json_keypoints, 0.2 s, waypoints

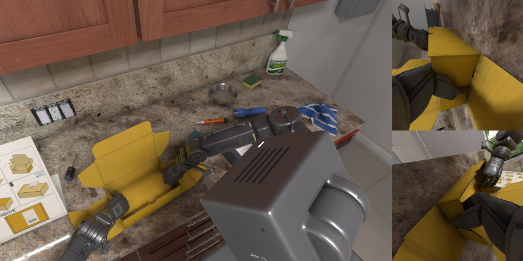R 500 -92 30, 31 -15 -94, -4 99 -16, 0, tips 13 34 104, 18 44 105, 3 44 104, -11 41 102, -23 42 92. L 531 126 24, 71 3 -70, -4 100 0, 0, tips 13 -35 104, 17 -45 105, 5 -44 104, -10 -43 101, -23 -42 91. Base. Camera 43 165 868, 55 -42 -73, -57 -82 4
{"right": {"points": [463.0, -74.7, 142.6, 500.6, -102.1, 31.6, 499.9, -82.4, 28.3], "thumb": [12.9, 34.4, 104.2], "index": [18.0, 44.3, 105.3], "middle": [3.4, 43.7, 104.5], "ring": [-10.9, 41.3, 102.5], "little": [-23.5, 41.7, 92.2]}, "left": {"points": [445.2, 121.7, 107.8, 530.5, 135.6, 24.0, 531.3, 115.6, 23.9], "thumb": [13.2, -35.0, 103.7], "index": [17.4, -44.6, 105.2], "middle": [4.7, -43.8, 104.2], "ring": [-10.5, -42.7, 101.0], "little": [-23.4, -41.9, 91.3]}, "base": [0.0, 0.0, 0.000]}

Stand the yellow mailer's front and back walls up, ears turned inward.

{"right": {"points": [464.1, -76.4, 142.6, 502.0, -97.1, 30.2, 500.9, -77.2, 27.9], "thumb": [13.4, 39.3, 102.2], "index": [17.6, 41.8, 104.3], "middle": [3.5, 43.2, 104.0], "ring": [-10.9, 40.3, 101.5], "little": [-23.4, 41.7, 92.2]}, "left": {"points": [446.4, 123.7, 100.1, 532.1, 137.8, 16.7, 533.0, 117.8, 16.6], "thumb": [21.5, -69.2, 80.9], "index": [16.1, -24.0, 93.9], "middle": [3.8, -35.9, 100.9], "ring": [-9.8, -38.3, 98.9], "little": [-24.9, -40.2, 90.8]}}
